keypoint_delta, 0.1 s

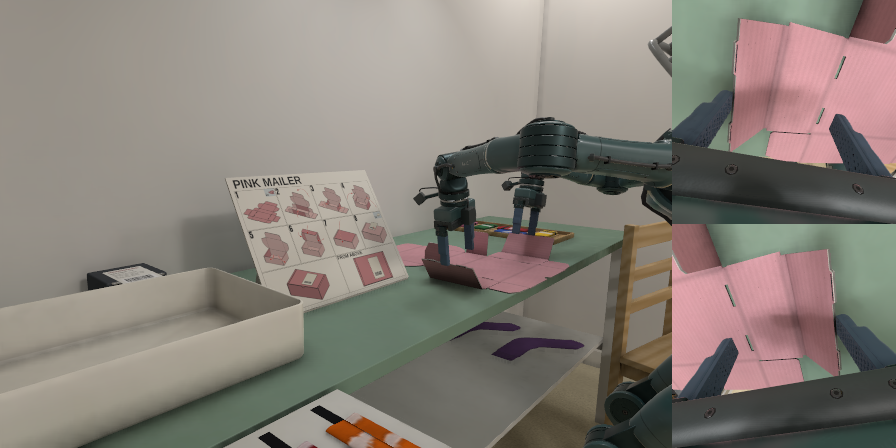R 558 253 1371, -14 98 -13, 70 19 69, 101. L 290 253 1095, 13 98 13, 69 -18 70, 100. Base. Camera 331, 0 17 99, 100 0 0

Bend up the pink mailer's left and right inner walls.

R504507503519516519515491515 L498507498479516480483491484 B500500500
